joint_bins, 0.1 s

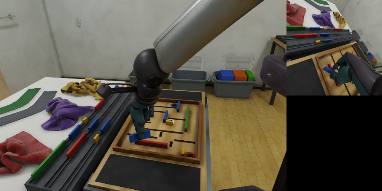R joints -42 58 -44 99 13 34 81, 540 -3 130, -3 13 -99, 21 -97 -14, 0, tips 15 35 124, 16 54 126, 6 43 67, -10 41 61, -21 40 55. Torso joints 770. Base. Camera 561 451 481, -7 -89 -45, -99 11 -6

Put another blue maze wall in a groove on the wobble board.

126 125 127 139 134 131 137 0 128 128 128 128 128 128 128 128 128 128 128 128 128 128 128 128 128 128 128
